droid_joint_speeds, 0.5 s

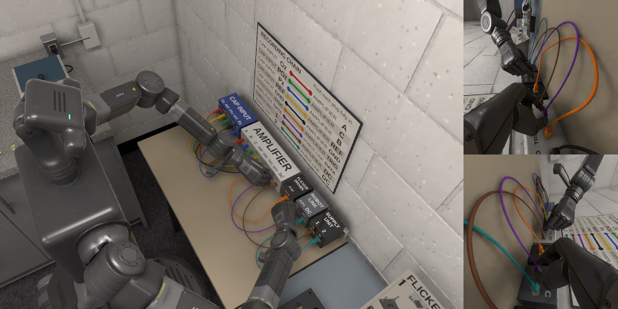R joints 42 43 -63 83 101 -21 -100, 561 -150 48, 70 13 -70, 0 98 17, 2, tips 13 34 123, 17 58 125, 7 45 63, -11 43 56, -22 42 51. L joints 72 27 -108 81 18 -9 8, 564 13 47, 70 -7 -71, 4 100 -6, 3, tips 14 -33 124, 16 -58 125, 6 -45 62, -10 -43 56, -22 -42 51. Torso joints 353. Base. Camera 80 -592 1209, 30 52 -80, 87 -49 0

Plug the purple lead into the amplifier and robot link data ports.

[-0.12, -0.06, 0.21, -0.11, 0.26, -0.11, -0.31, 1.00, 0.000, 0.000, 0.000, 0.000, 0.000, 0.000, 0.000, 0.000, 0.000, 0.000, 0.000, 0.000, 0.000, 0.000, 0.000, 0.00, 0.00, 0.00, 0.00, 0.00, 0.00, 0.00, 1.00, 0.000, 0.000, 0.000, 0.000, 0.000, 0.000, 0.000, 0.000, 0.000, 0.000, 0.000, 0.000, 0.000, 0.000, 0.000, 0.000, 0.000, 0.000, 0.000]
